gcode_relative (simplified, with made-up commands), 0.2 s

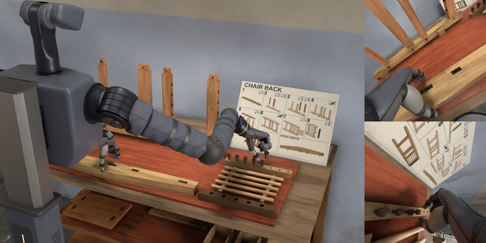R 584 -546 75, -24 -45 -86, 87 -50 2, 14, tips 15 27 124, 15 67 126, 6 43 74, -10 40 66, -22 40 60. L 319 -2 69, 0 -9 -100, -100 1 0, 88, tips 15 4 124, 21 -98 125, 4 -98 125, -13 -99 122, -28 -98 106. Base. Camera -985 -917 1000, 82 38 -43, 41 -91 -1

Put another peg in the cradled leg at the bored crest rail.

T1 G91 G1 X0.5 Y0.4 Z-6.7 A0.0 B0.0 C0.0 S13.5
T2 G91 G1 X0.0 Y0.0 Z0.0 A0.0 B0.0 C0.0 S87.8
